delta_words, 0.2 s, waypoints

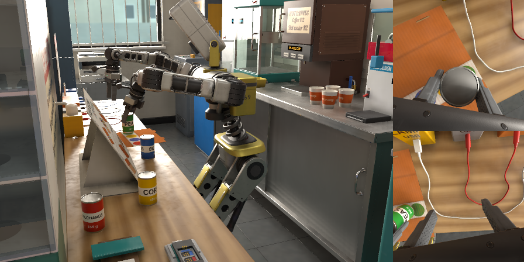R -424 353 1809, -10 99 -5, -47 0 88, 80. L -324 425 1654, -40 91 12, 28 0 96, 53. Base. Camera 505, 0 28 96, 100 1 0

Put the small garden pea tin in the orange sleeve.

R right 0 L left 7 down 10 away 27 cw 2 close 9 B500500500
